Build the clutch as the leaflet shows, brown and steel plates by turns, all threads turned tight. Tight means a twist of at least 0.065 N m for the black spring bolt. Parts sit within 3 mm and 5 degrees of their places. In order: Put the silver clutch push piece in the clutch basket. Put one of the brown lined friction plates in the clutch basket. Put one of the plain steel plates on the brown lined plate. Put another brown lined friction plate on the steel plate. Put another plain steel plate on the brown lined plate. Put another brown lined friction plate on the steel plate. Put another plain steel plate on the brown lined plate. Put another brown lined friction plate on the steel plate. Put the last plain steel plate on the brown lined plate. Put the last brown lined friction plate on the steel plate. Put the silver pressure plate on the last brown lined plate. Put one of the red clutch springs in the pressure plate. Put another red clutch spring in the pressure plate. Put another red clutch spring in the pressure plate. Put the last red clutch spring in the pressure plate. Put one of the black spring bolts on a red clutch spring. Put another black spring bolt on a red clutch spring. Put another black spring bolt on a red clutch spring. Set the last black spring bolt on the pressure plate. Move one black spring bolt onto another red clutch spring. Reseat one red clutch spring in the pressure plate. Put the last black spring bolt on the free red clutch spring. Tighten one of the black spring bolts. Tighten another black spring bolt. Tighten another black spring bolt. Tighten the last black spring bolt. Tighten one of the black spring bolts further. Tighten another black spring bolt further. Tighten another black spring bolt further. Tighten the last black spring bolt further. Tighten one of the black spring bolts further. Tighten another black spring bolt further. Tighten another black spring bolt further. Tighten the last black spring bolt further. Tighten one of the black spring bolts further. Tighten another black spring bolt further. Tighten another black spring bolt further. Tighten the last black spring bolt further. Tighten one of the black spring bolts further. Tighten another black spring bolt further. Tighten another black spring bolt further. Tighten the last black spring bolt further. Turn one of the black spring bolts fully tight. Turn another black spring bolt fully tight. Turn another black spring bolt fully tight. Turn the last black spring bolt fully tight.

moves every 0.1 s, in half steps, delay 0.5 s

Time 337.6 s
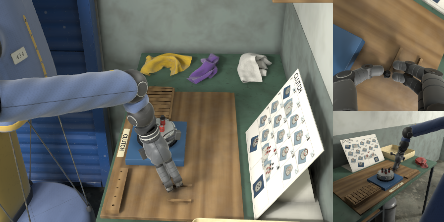C534 R500748519529596499532489406019t500478658i515519660m485520660e400629452

R500500503
Ri500499500
hold
hold
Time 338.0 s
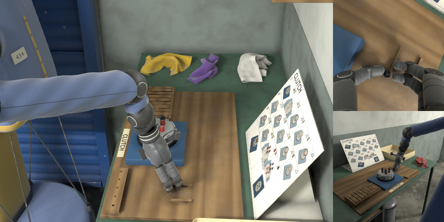C534 R500748519529596499532489406018t500479658i515520660m485519660e400629451

R500498503
hold
R500498503500498500500
Rt500504500i500496500m500496500
Rt500505500i500495500m500495500
Ri500495500
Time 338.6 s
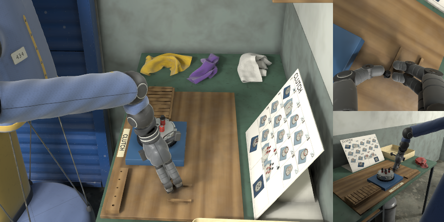C534 R500749519529596499532489406018t500479658i515519660m485519660e400630451

Rt500504500i500495500m500495500
Rt500498500i500495500m500500499
Rt500498500i500495500
Ri500495500m500500499
Rt500501500i500500499m500499500
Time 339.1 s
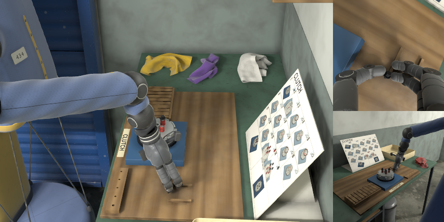C534 R500749519529596500533490406010t500483658i515515660m485516660e400630451

Rt500503499i500500499m500497500
Rt500504499i500500499m500497499
hold
Rt500501500
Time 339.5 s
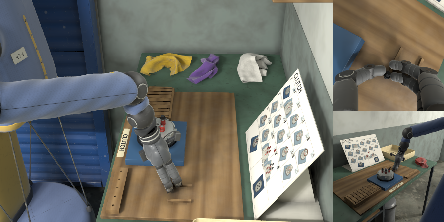C534 R500749519529596500533490406009t500482658i515510660m485516660e400630451

Rm500497499
hold
hold
hold
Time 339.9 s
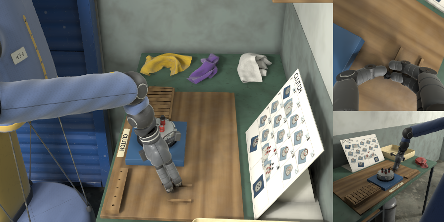C534 R500749519529596500533490406005t500485658i515509659m485516660e400630451

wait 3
R498496504t500501499
R496496505t500502499i500499500m500496499
R495496503
R495494503
R497490502i500499500
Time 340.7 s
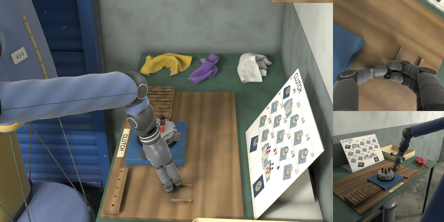C534 R500749519529596500533490406005t500485658i515509659m485516660e400630451

R497488502t500501500m500498499
R497488502e494492499
R497490502
R500490503
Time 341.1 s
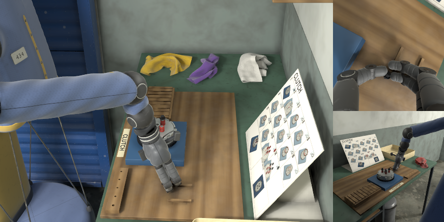C534 R500749519529596500533490406003t500486658i515508659m485514660e399630451

hold
hold
hold
R498478501501506504500
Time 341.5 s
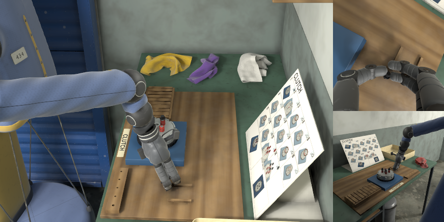C534 R499747519529596500533489406003t500485658i515508659m485514660e399628451

R500458503503514508500
R501440504505520511500
R500436507505526514500
R502438510506542515500
R504446517508558514500e535466532
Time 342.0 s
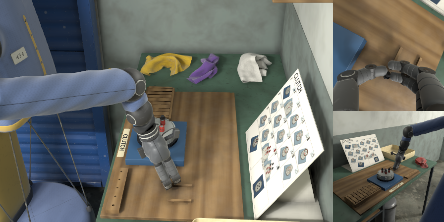C534 R499747519529596500533490406003t500485658i515508659m485514660e399627452

R503452522508566514500t500502499m500498500
R504454524508570514500t500503499i500499500e537458540
R503460525508570514500e535452544
R504460524506570513500m500497499e531456542
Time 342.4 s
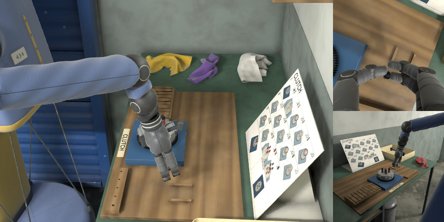C534 R499735520521598499517495402003t500485658i515508659m485514660e402621456

R503462525506570513500t500503499i500499500m500496499e526454541
R504464524505568511500e524466534
R503468525505570511500i500499500e521478527
R501472526505570511500t500503498i500499500m500496498e518474529
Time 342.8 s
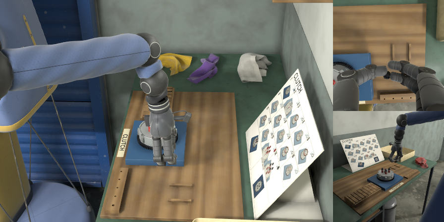C534 R500726524510599497470501405002t500486658i515507659m485514661e409611463

R501472526504570509500e513476525
R501470529504570509500e514492517
R499474527504570509500e516504509
R499478527502570510500e514486520
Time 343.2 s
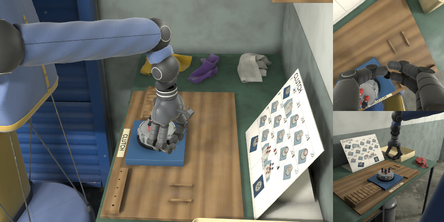C534 R501719528501600499428500431001t500487658i515506659m485514661e414604471

R501480529502570513500e517484525
R499480530503568518500e522496521
R498484528502566520500e522492524
R497488527502564523500e524496524
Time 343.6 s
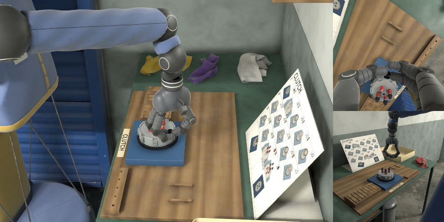C534 R501713534494600504403495475000t500487658i515506659m485514661e416600475

R497488527504562527500e525506519
R494490526503560529500e525504519
R496492525505558531500e526510516
R494494526504556534500e526522509
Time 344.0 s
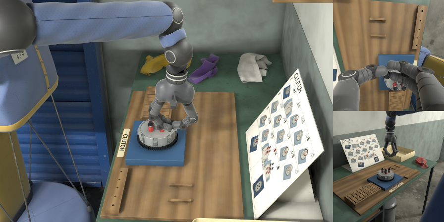C534 R501710539487599510404485524000t500487658i515506659m485514661e420597480

R491498526506556537500e526522509
R491500526506554540500e526526506
R489500527507550541500e526528506
R488502528507546541500e528534505
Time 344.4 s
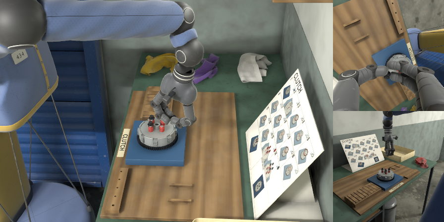C534 R500708544474595520428467561000t500487658i515506659m485514661e424597484

R487504526506542544500e529536507
R487506526508536546500e530536508
R487512526509532548500e535542512
R487514526510528549500e537544515
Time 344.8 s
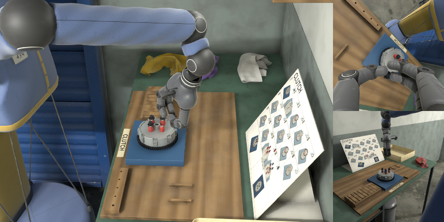C534 R499707550461585536468451581000t500487658i515506659m485514661e429601484

R485516528510524549500e539544517
R483514529513522550500e534548510
R482518527512520548500t500502499e528560498
R482520523511518544500e519570485
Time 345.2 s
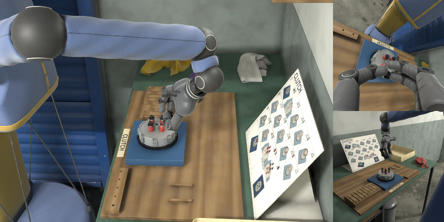C534 R496708555449568553509443582000t500487658i515506659m485514661e434609485

R485520518509512530500e510564479
R489524512507506517500
R494522512505502507500
R495518511504502502500t500501499i500501500m500497499
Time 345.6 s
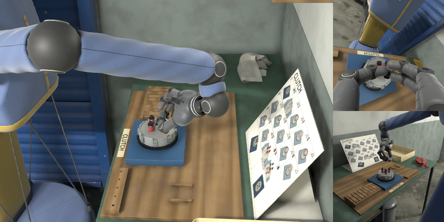C534 R493711561440543567543447573000t500487658i515506659m485514661e440619486

hold
R497506502
Rt500502499
R498498504500500500500
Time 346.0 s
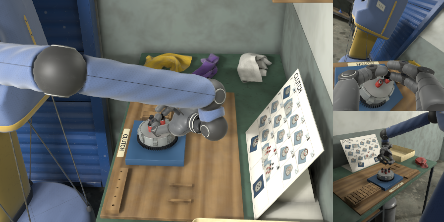C534 R491716564438528573558453567000t500487658i515506659m485514661e441630482

hold
hold
hold
R500500503495500496500
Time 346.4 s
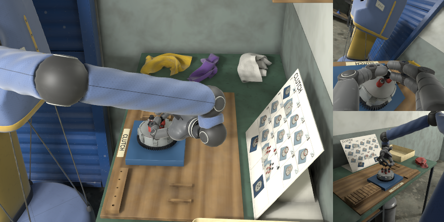C534 R491718564438526574558452565001t500487658i515506659m485514661e441633481

R500502503491500494500
R500504503489500495500
R500504503489500495500
R500504503
R498504504
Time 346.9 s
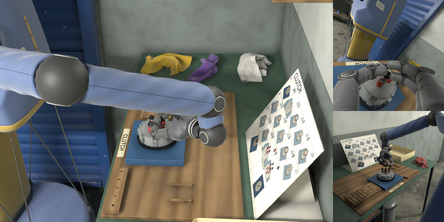C534 R491718564438526574558452565001t500487658i515506659m485514661e440632481

R498504504
R498506504
R498506504
R498506504
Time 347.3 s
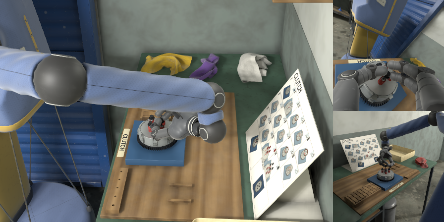C534 R491720564440534572557455569001t500487658i515506659m485514661e440632480

hold
hold
hold
hold
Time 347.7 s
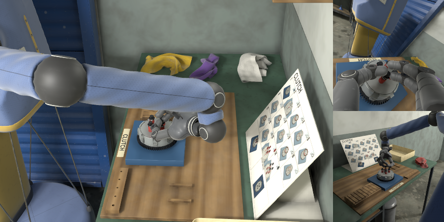C534 R491721564439534572556455569001t500487658i515506659m485514661e440633480

R497500502
hold
R498502504
hold
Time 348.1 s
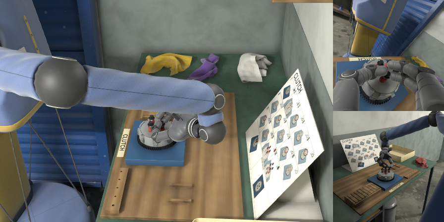C534 R491722564440534572556455569001t500487658i515506659m485514661e440633480

R498500504
R498498504
hold
hold
hold
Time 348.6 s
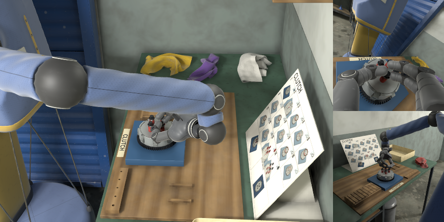C534 R491723564440534572556455569001t500487658i515506659m485514661e440634480

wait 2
Rm500498499
Rt500501500m500499500
Rt500499500i500501500m500501500
Rt500497500i500503500m500503500
Rt500495500i500505500m500504500
Rt500493500i500510500m500506499
Rt500492501i500510501m500504499
R497496502t500496501i500508501m500502499
hold
Rt500501500
hold
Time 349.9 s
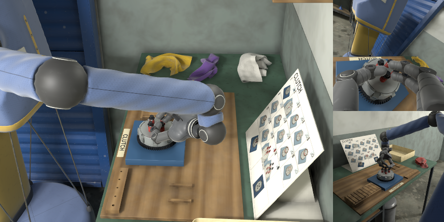C534 R491723564440534572556455569010t500482658i515511659m485518661e440634480

hold
hold
hold
hold
hold
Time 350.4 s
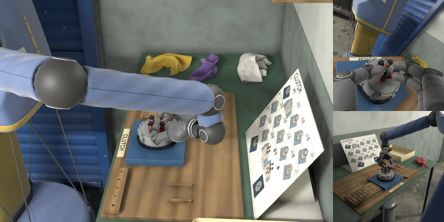C534 R491722564440534572556455569018t500479658i515519660m485520660e440634480

hold
R498496504
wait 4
R501484502499500498500
R502470499497500495500
R503460498487496482500
R504460495478494469500
R505460497471492462500
R504462495469492458500
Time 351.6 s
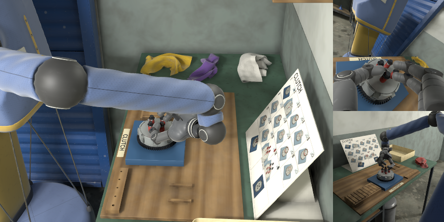C534 R491721564440534572556455569018t500479658i515519660m485520660e440633480

R503470498475492464500
R503478498482496474500
R502488499490498485500
hold
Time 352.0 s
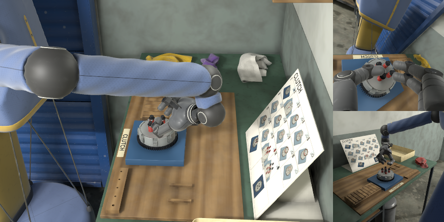C534 R493715562445554564545455577018t500479658i515519660m485520660e434623478

R500498503499500498500
hold
R498496504
hold
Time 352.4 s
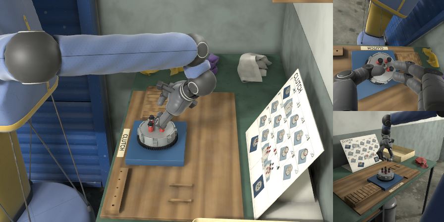C534 R494711561455572553534458584018t500479658i515519660m485520660e428615476

hold
Rt500497503i500503503m500502502
Rt500484513i500518513m500517513
Rt500460521i500544520m500543520
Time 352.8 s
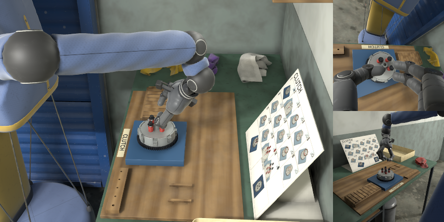C534 R494711561456573553533459585018t500479658i515519660m485520660e428615476

Rt500442516i500558516m500558516
Rt500448506i500552505m500552505
Rt500467498
Rt500484496i500514497m500514497
Rt500494498
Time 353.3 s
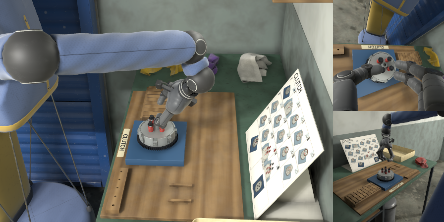C534 R494711561456573553533459585051t500463672i515537673m485537674e428615476

Ri500503499
R498496504498492494500t500508500i500492500m500492500
R495494506495480482500t500512500i500488500m500489500
R491490509491470472500t500511500i500489500m500489500
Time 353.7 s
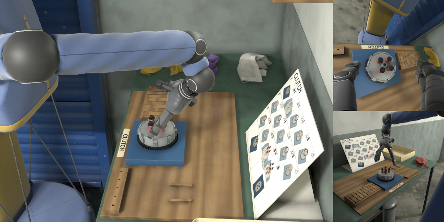C534 R494711561456573553533459585152t500410678i515588679m485588679e428615476

R489490508488466469500t500509499i500490499m500490499e493440529
R490490507489464466500t500507499i500490499m500490499e488438528
R490490507489462466500t500506499i500489499m500490499
R490490507489462466500t500506500i500488500m500489500
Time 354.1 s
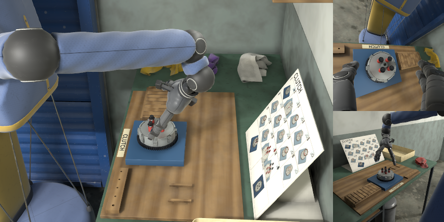C534 R494711561457576549526458587144t500416677i515582679m485582679e428611478

R490490507490460468500t500507500i500487500m500488500
R489492508491458470500t500508500i500487500m500487500
R490492507493456473500t500509500i500487500m500488500
R490494507494456475500t500509500i500487500m500488500
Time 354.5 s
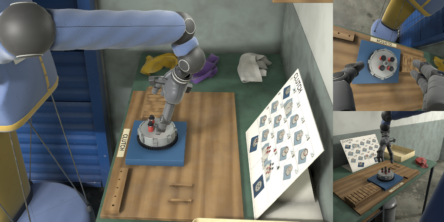C534 R492709562465588533493463592121t500426676i515569678m485569678e425599483

R490496507495456479500t500509500i500488500m500488500e485468513
R492496506496454481500t500509500i500488500m500488500e486468515
R492494506497452482500t500509500i500488500m500488500
R492496506496450483500t500510500i500488500m500488500
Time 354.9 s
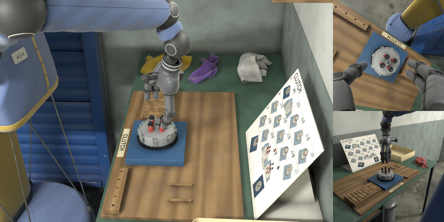C534 R491708563478596519458473587097t500435676i515554678m485555678e421590486

R492498506495450486500t500512500i500488500m500488500
R492498506498450490500t500512500i500488500m500488500
R492498503497450492500t500512500i500488500m500488500
R492500503497450492500t500512500i500488500m500488500e501506494
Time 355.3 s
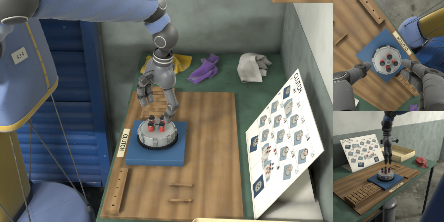C534 R489708563487599510429483568073t500445677i515540678m485541678e418584489

R493498505497450492500t500512500i500495500m500489500e503512491
R492500503498450494500t500512500i500495500m500495500
R492498506498448494500t500512500i500497500m500496500
R492498506498448494500t500512500
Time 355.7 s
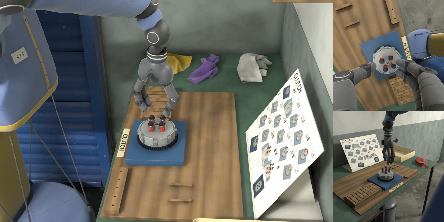C534 R488708564492600505408491538045t500459677i515526678m485527678e417580492

R493498505499450496500t500502499i500497499m500496499e493490505
R493500505499450496500t500502500i500499500m500499500e495490506
R493500505499448496500t500502500i500499500m500498500e493490505
R492500503499448498500t500507499i500497499m500496499e496496501
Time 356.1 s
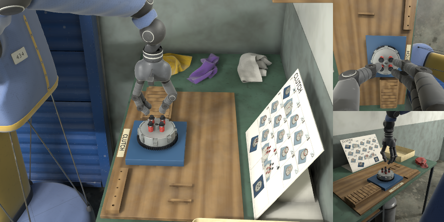C534 R487709564496600501400496502022t500474677i515518678m485518678e417580491

R493500505499448498500t500501500i500500501m500501500e504518485
R493502505499450498500t500501500i500501500e508528477
R494502502500448500500
R495500503500448500500
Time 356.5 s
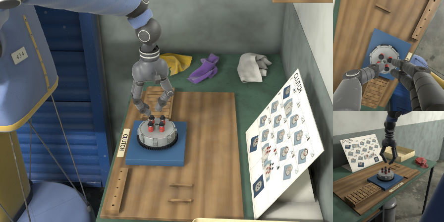C534 R486709564499600500406499466014t500479676i515516678m485516678e415577493

R495500506500448500500
R493502505500448500500
R495504503500448500500e499494506
R497504502500450500500
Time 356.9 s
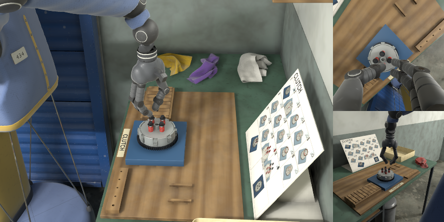C534 R485710564500600500425500434012t500482676i515516678m485516678e416580490

R495504503499452498500
R495504503499454498500e504514492
R497504502500454500500e511530480
R498506501498454501500
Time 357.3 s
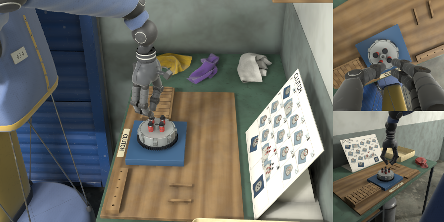C534 R484711565500600500455500411012t500482676i515517678m485517678e415579491

R498508501500454500500
R496508505500452500500
R498508504500452500500
R500508503499452498500
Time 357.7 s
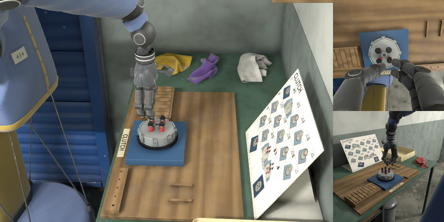C534 R483712565500600500488500401012t500482676i515517678m485517678e416580490

R500508503500454500500
R498508501500458500500
R498506501498462501500
R497504502499472498500
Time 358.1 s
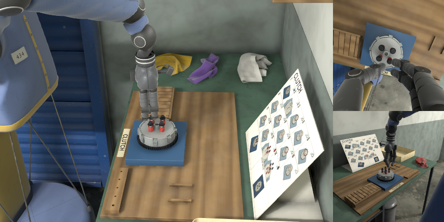C534 R483714565500600500522500402012t500482676i515517678m485517678e417581490

hold
R500498503500498500500
R500496503
hold
